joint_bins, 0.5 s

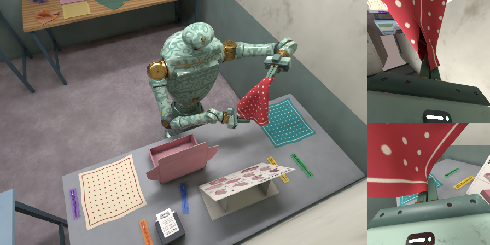R joints 50 7 -48 103 -147 46 -18, 530 145 1015, 42 90 -14, 91 -43 -1, 2. L joints 109 63 -57 109 129 -55 168, 514 175 1322, 54 -82 -19, 81 44 38, 2. Torso joints 265. Base. Camera 1018 -470 2039, -50 22 -84, 39 92 1

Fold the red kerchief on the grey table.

128 128 128 128 128 128 128 0 128 128 128 128 128 128 128 1 128 128 128 128
